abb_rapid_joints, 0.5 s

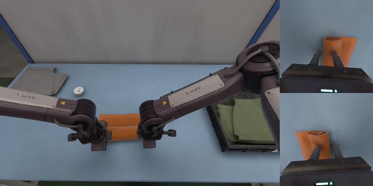R joints 96 12 -125 111 -57 -25 93, 408 -32 24, 32 2 -95, -95 -5 -32, 40. L joints 96 40 -127 125 -56 -31 80, 391 160 36, 30 1 -95, 95 4 30, 40. Torso joints 759. Base. Head 0 49. Camera 133 1 647, 66 0 -75, 0 -100 0
T_ROB_R: MoveAbsJ [95.8,11.8,-125.3,111.3,-56.7,-25.3,92.7], vmax, fine, tool0;
T_ROB_R: g_MoveTo 40.1;
T_ROB_L: MoveAbsJ [96.4,40.5,-127.1,124.6,-56.2,-31.1,80.1], vmax, fine, tool0;
T_ROB_L: g_MoveTo 40.5;
Set_torso [759.3];
Set_base [0.0,0.0,0.0];
Set_head [0.0,48.8];

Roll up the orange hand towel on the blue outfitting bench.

T_ROB_R: MoveAbsJ [95.8,11.8,-125.4,111.2,-56.6,-25.3,92.6], vmax, fine, tool0;
T_ROB_R: g_MoveTo 37.1;
T_ROB_L: MoveAbsJ [93.5,41.2,-126.4,123.8,-55.1,-34.2,78.1], vmax, fine, tool0;
T_ROB_L: g_MoveTo 37.5;
Set_torso [758.2];
Set_base [0.1,0.1,0.0];
